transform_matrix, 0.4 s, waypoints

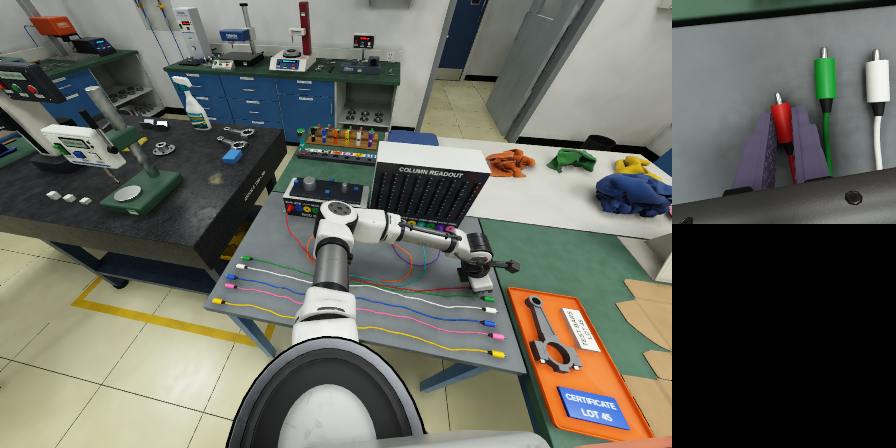R 542 -476 15, -5 -42 -91, -99 12 0, 14. Base. Camera 249 -6 679, 67 -5 -74, -8 -100 0
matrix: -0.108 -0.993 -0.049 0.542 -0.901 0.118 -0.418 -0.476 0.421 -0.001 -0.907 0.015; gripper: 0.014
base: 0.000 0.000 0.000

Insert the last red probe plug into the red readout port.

matrix: 0.123 -0.990 0.067 0.571 -0.898 -0.139 -0.417 -0.449 0.422 -0.009 -0.907 0.084; gripper: 0.000
